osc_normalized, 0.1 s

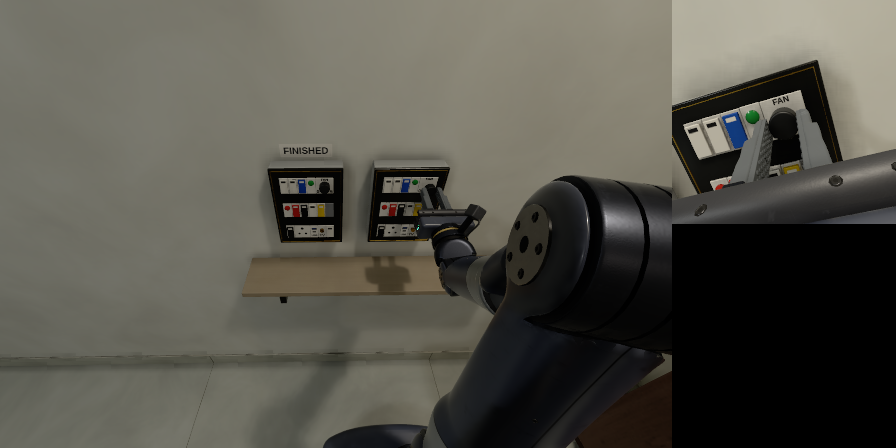R 557 -89 1109, 98 0 17, 1 -100 0, 26. Base. Camera 26 152 1459, 77 -1 -64, -2 -100 0

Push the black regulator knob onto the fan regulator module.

[0.011, -0.005, 0.000, 0.000, 0.000, 0.000, 0.71, 0.000, 0.000, 0.000]
